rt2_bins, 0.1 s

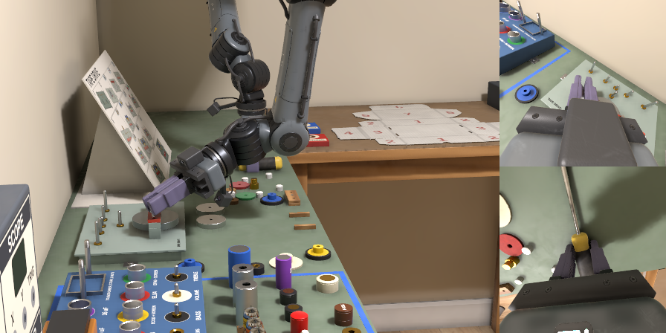R 126 -31 14, -1 0 -100, -6 -100 0, 31. L 335 445 85, 80 45 -39, 51 -86 5, 8. Base. Camera 267 1793 526, -7 -96 -27, -100 8 -2

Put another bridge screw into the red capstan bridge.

0 128 128 128 128 128 128 254 128 128 127 128 128 128 255 128 128 128
